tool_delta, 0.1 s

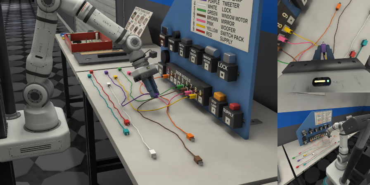R 59 506 1374, 41 85 -33, -62 0 -78, 17. Base. Camera 604, 0 34 94, 100 1 0

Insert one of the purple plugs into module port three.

R482456489511500483483 B500500500
